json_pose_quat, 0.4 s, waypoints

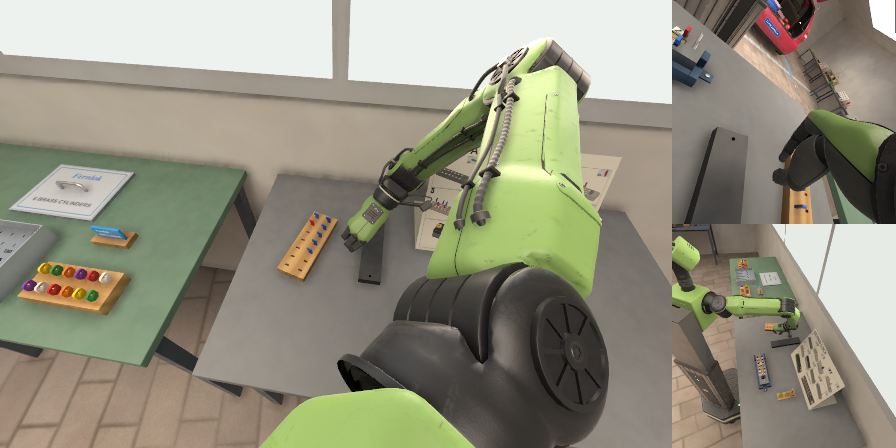R 354 -383 82, 29 12 -95, -12 99 9, 4, tips 15 33 124, 16 61 125, 6 43 74, -10 40 66. Base. Head -46 52. Camera 103 -55 684, 43 -45 -78, -72 -70 0
{"arm": {"position": [0.354, -0.383, 0.082], "rotation": [0.152, -0.054, 0.985, 0.053], "gripper": 0.004, "thumb": [0.015, 0.033, 0.124], "index": [0.016, 0.061, 0.125], "middle": [0.006, 0.043, 0.074], "ring": [-0.010, 0.040, 0.066]}, "base": [0.000, 0.000, 0.000], "head": [-0.799, 0.900]}

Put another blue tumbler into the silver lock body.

{"arm": {"position": [0.353, -0.384, 0.082], "rotation": [0.149, -0.051, 0.986, 0.054], "gripper": 0.003, "ring": [-0.010, 0.040, 0.065]}, "base": [0.029, 0.002, 0.154]}
